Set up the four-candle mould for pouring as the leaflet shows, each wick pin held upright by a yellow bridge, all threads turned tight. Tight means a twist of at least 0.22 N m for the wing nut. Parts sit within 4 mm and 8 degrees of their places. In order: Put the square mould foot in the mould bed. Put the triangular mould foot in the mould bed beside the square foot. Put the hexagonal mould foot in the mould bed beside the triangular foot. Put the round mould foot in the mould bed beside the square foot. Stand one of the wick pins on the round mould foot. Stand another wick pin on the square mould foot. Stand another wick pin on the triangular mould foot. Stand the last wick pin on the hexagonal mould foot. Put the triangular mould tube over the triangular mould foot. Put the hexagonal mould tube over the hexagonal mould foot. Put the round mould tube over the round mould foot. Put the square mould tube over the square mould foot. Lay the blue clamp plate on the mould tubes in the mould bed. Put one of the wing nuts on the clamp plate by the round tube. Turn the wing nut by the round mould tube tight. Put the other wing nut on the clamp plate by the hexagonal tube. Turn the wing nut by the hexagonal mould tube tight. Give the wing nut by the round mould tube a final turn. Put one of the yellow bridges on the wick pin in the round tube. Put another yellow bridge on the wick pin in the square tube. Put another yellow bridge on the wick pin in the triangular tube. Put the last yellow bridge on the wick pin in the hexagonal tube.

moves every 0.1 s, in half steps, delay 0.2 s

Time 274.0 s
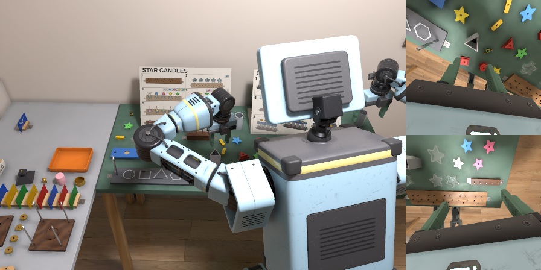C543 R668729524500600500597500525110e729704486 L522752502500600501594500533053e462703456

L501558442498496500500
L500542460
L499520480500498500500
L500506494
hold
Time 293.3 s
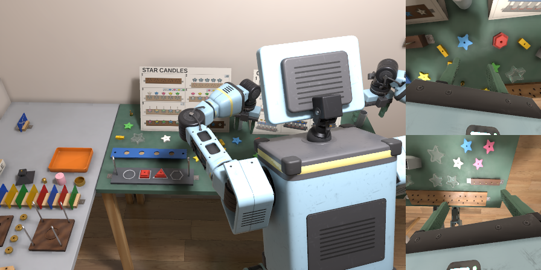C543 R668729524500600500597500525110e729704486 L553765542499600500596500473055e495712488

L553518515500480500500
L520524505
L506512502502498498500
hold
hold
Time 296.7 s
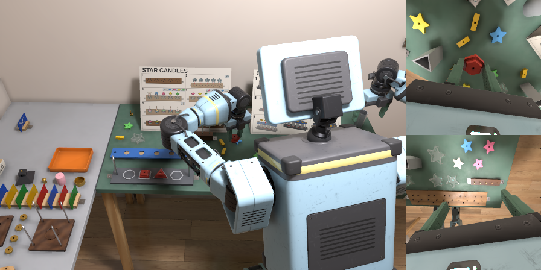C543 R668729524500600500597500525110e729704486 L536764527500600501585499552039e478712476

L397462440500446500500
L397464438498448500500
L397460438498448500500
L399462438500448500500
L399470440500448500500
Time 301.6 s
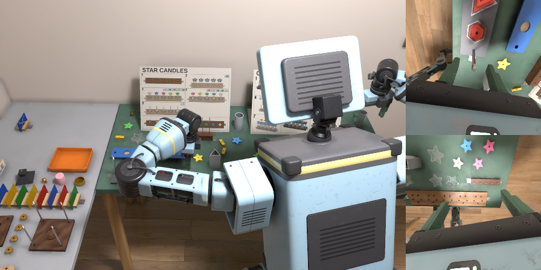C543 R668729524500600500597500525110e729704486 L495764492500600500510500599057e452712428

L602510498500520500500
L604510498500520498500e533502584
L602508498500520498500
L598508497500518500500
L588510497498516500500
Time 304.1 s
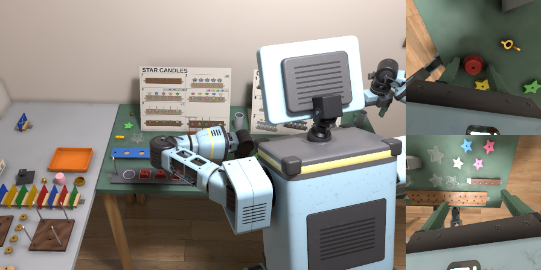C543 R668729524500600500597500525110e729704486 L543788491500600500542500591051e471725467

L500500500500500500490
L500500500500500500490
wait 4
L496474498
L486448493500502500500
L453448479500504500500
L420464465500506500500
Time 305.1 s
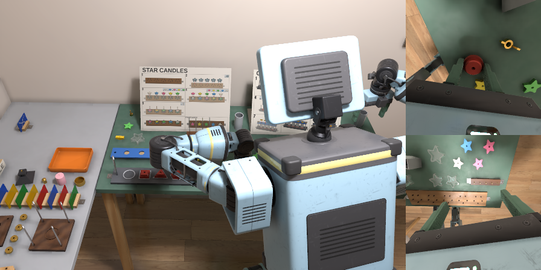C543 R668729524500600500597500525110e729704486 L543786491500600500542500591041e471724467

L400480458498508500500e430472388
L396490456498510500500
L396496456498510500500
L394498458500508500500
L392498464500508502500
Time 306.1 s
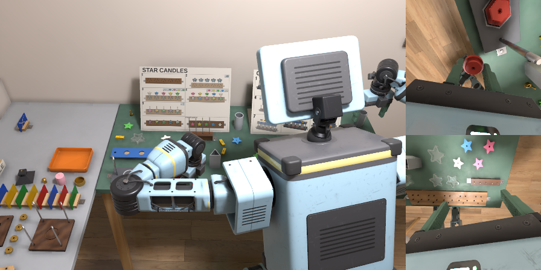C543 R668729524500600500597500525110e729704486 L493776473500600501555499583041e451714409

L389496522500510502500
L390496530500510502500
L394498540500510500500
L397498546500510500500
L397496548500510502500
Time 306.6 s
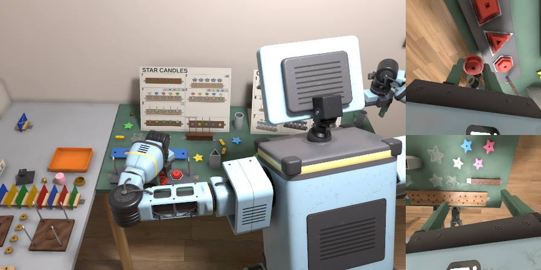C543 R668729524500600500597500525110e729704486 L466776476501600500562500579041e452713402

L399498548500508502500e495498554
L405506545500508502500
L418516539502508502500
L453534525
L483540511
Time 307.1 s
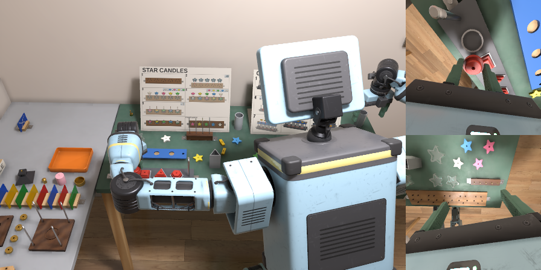C543 R668729524500600500597500525110e729704486 L435775489501600500569500573041e451713414

L500528502
hold
L502502502
hold
hold
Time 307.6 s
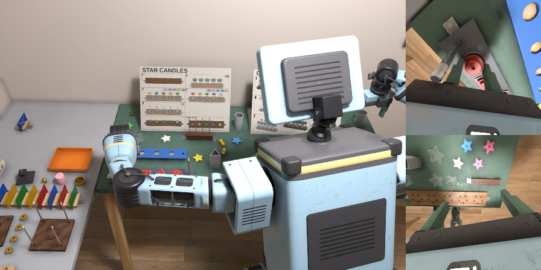C543 R668729524500600500597500525110e729704486 L429782492500600500570500571041e451715419

L502504500
L502506500
L502510502
L500510502500502500500
L500510500
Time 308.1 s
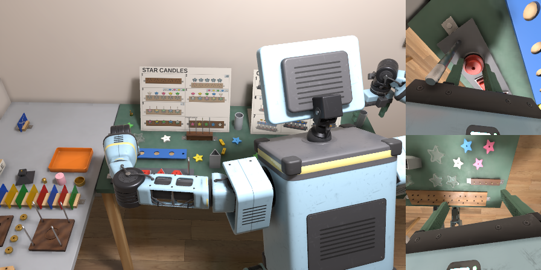C543 R668729524500600500597500525110e729704486 L429783492500600500570500571041e451715420

L500508500
L500510500
L500510502
L500512500
L500502500
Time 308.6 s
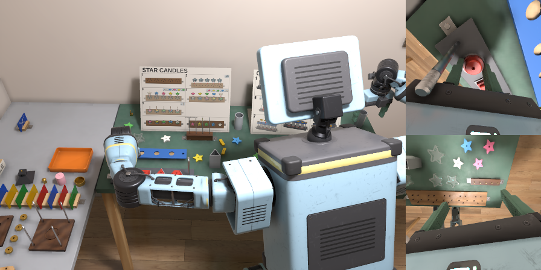C543 R669729524500600500597500525110e729704486 L429785492500600500571500571041e451716420

hold
hold
hold
hold
hold
L500502500500500500510
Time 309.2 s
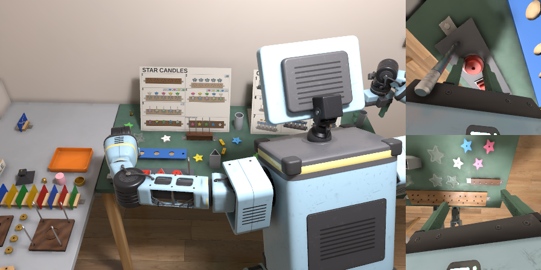C543 R668729524500600500597500525110e729704486 L429785492500600500571500571041e451716420

L500502500500500500509
hold
hold
L500496500
L500482500
L502464502
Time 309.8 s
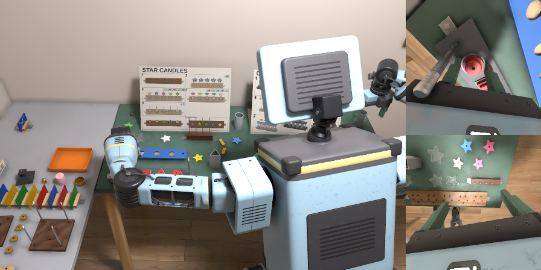C543 R668729524500600500597500525110e729704486 L429785492500600500571500571050e451716420

L508452506500498500500
L517448517
L540454540498496500500
L563462564498492500469
L576468576500490500500
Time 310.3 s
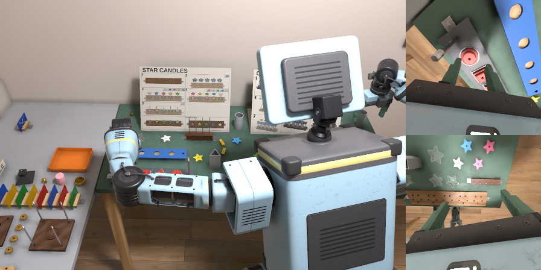C543 R668729524500600500597500525110e729704486 L431776494500600500570500571050e451714420

L578468576500490500500e512490569
L578466576500490500500e516486569
L578468576500490500500e522488575
L578470576500490500500e526490576
L576468576500490500500e532488580
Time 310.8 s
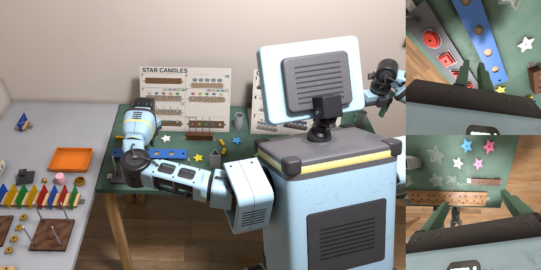C543 R668729524500600500597500525110e729704486 L452766515500600500563500578019e454712436

L576468574500490500500e536488576
L578466574502492500500e542484578
L578470574500492500500
L576468576500490500500
L576468574502490500500
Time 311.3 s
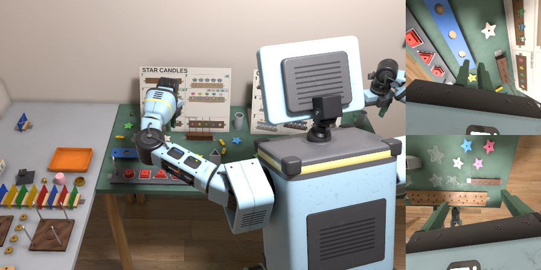C543 R668729524500600500597500525110e729704486 L473757535500600499556500583019e463709457

L572472568502492500500
L549494549500494502500
L527514528
L509516511
hold
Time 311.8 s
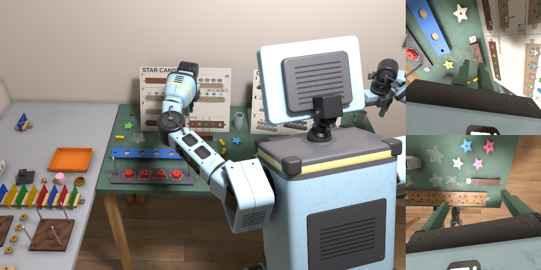C543 R669730524500600500597500525110e729704486 L489752552499600499550501587019e478706476

hold
hold
L498518500502500498500
L496538500e492512496
L496544498
L500536500
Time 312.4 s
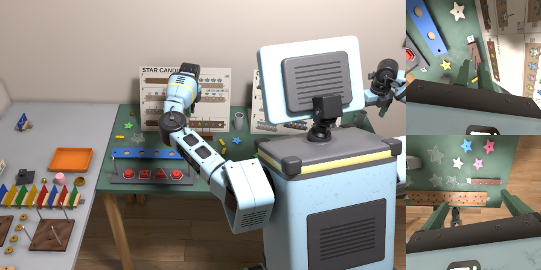C543 R669729524500600500597500525110e729704486 L490754553500600500550500587019e479707477

L502522500
L500508500
hold
L500500500500500500481
hold
hold
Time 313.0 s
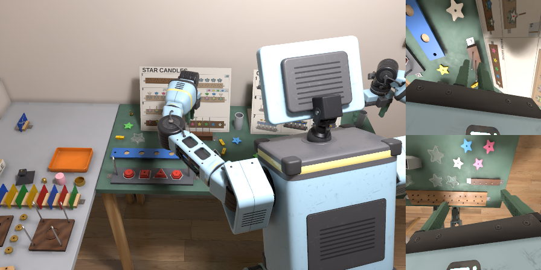C543 R668729524500600500597500525110e729704486 L490762553500600500550500587019e478710477

hold
hold
hold
L500486500
L500470500
L500454500
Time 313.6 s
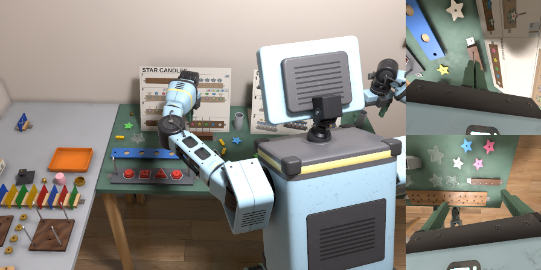C543 R668729524500600500597500525110e729704486 L490762553500600500550500587002e479710477

L498448498
L487458487500506500500
L471474472500512500500
L453490451500522500500
L435498436500532500500e442496433
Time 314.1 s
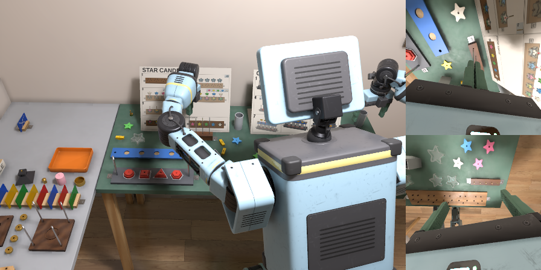C543 R669729524500600500597500525110e729704486 L489751552500600501551499586002e478706476

L426502428500536500500
L424500426500536500500
L424504426498536500500
L426502426498536500500
L426502426498536500500
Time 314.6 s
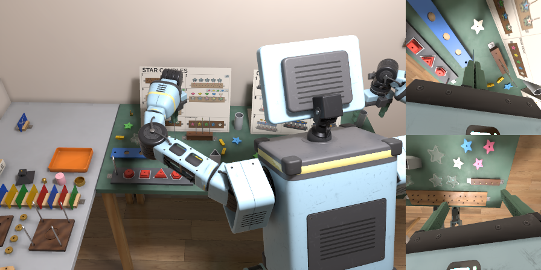C543 R668729524500600500597500525110e729704486 L472750535500600501573499568002e464706459

L426500426500538500500
L426500426500538500500
L426500426500536500500e478498429
L426502428500536500500
L426502428500536502500
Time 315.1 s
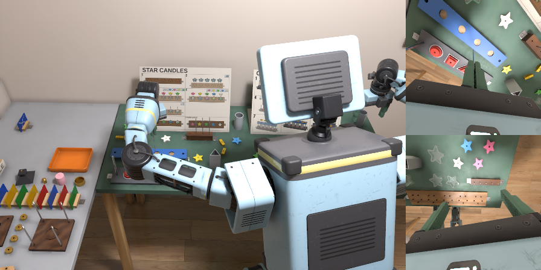C543 R668729524500600500597500525110e729704486 L452751515500600501592499539002e454708438

L426500428500536502500
L432502432498534500500
L453512451498524500500
L471518472500514502500
L489512489
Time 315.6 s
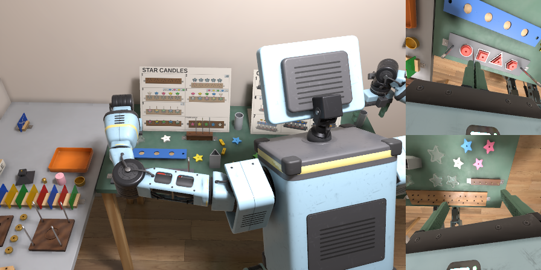C543 R668729524500600500597500525110e729704486 L433751495501600501600499507002e451709421

hold
hold
L500502502
L500506502498500498500
L502508502
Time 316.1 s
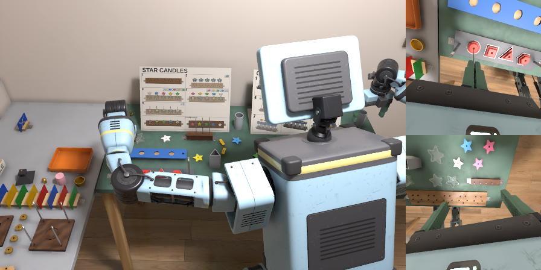C543 R668729524500600500597500525110e729704486 L429753491500600501600500501002e451710418

L502510502
L500510502
L500510502
L500512500
L500512500
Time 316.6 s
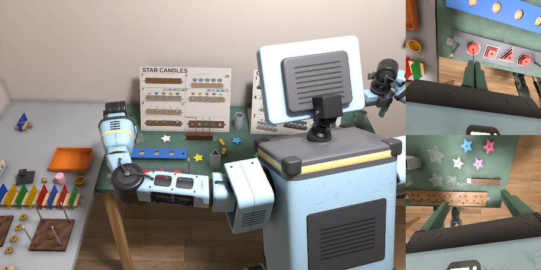C543 R668729524500600500597500525110e729704486 L429756492501600500600499501002e451710419

L500510500
L500510500
L500510500
L500510500
L500510500
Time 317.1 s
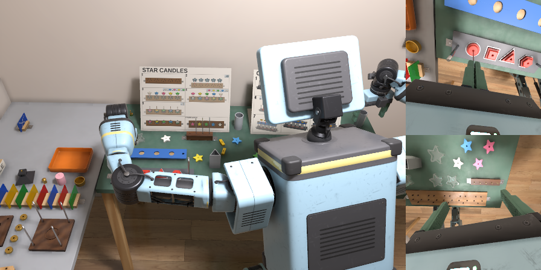C543 R668729524500600500597500525110e729704486 L429759492501600500600499501002e451711419

hold
hold
hold
L498502500
hold
hold
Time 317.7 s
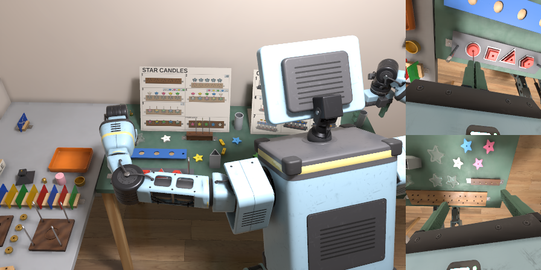C543 R669729524500600500597500525110e729704486 L429759492500600500600500501002e451711419

hold
L500500500
hold
hold
hold
L500500500500500500513
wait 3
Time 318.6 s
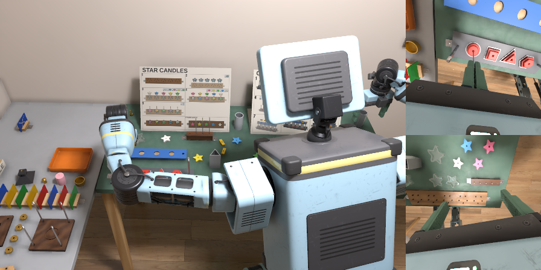C543 R668729524500600500597500525110e729704486 L429759492501600500600499501004e451711419

L500496500
L500476500
L504460504
L517464513500494500500
L532478528500486500500
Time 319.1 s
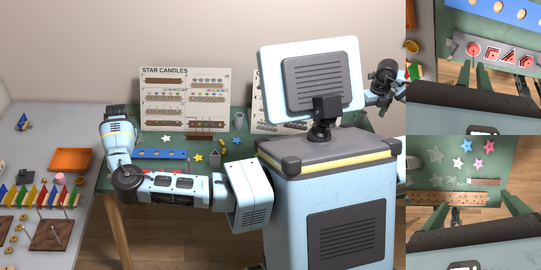C543 R668729524500600500597500525110e729704486 L429757492501600500600499501015e451711419

L553490547500476500500
L571498564500468500500
L580502571498464500500
L582502573500464500500e513494563
L582502571500466500500
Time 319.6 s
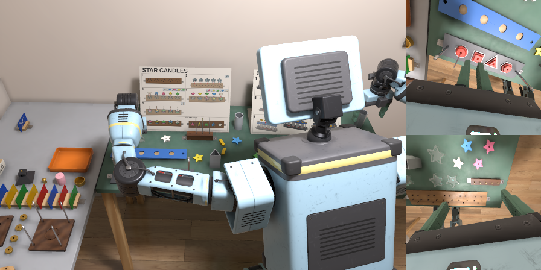C543 R668729524500600500597500525110e729704486 L440752502501600500598499518015e452710427

L582502571500464500503
L582502573500464500500
L582504573500464500500
L582502571500464500500
L580502571502464500500e540494570
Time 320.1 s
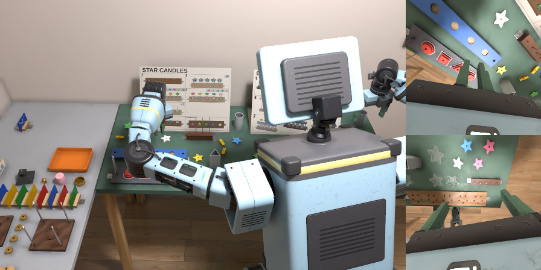C543 R668729524500600500597500525110e729704487 L462753521500600500587500549018e457709446

L582502571502464500500e546492571
L582502571500464500500e554494573
L580506569500466500500e558498571
L572502566502468500500
L557500551502474500500
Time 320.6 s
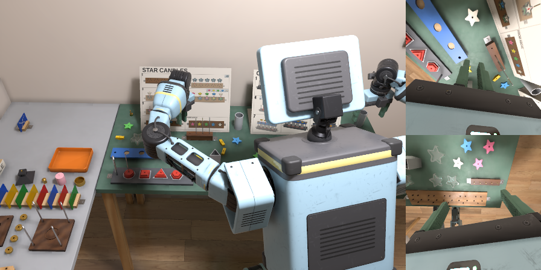C543 R668729524500600500597500525110e729704486 L484753541500600499566500575018e469708466

L538500534500484500500
L519500515500492500500
L506502504
hold
L498500500
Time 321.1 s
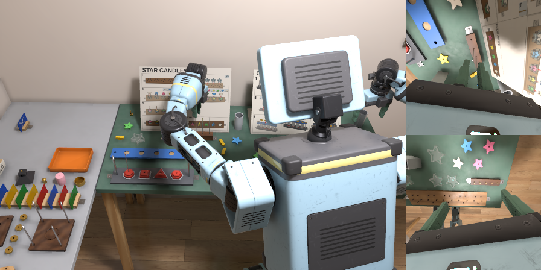C543 R668729524500600500597500525110e729704486 L497753553500600499549501587018e481708478

hold
hold
L500510500
L500528502
L500540502
L500538500
